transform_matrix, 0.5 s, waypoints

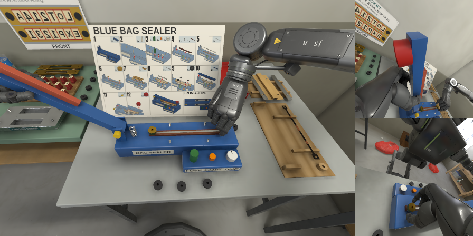R 421 -165 89, 0 0 -100, -86 51 0, 18, tips 15 23 125, 15 70 126, 7 43 74, -10 40 66, -22 39 60. L 433 269 242, -3 -98 -17, -100 3 0, 16, tips 15 -25 124, 15 -66 126, 6 -45 62, -10 -43 55, -22 -41 51. Base. Head -4 40. Camera 167 -5 446, 63 -5 -77, -7 -100 1
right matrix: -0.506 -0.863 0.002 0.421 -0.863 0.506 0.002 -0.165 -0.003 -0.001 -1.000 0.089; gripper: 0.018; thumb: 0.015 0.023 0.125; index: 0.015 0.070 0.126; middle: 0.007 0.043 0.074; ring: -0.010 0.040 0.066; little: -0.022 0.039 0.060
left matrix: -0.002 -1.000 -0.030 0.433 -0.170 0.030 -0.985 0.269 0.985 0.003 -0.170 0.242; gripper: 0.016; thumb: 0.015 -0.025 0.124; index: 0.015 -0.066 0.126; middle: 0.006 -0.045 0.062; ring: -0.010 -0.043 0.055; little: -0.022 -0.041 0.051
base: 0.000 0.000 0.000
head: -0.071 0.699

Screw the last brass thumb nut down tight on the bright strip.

right matrix: 0.639 -0.769 0.003 0.420 -0.769 -0.639 0.005 -0.165 -0.002 -0.005 -1.000 0.088; gripper: 0.019; index: 0.015 0.069 0.126; ring: -0.010 0.041 0.065; little: -0.021 0.039 0.059
left matrix: -0.003 -1.000 -0.030 0.432 -0.170 0.030 -0.985 0.269 0.986 0.002 -0.170 0.243; gripper: 0.001; thumb: 0.018 -0.040 0.120; index: 0.017 -0.051 0.122; little: -0.021 -0.041 0.051
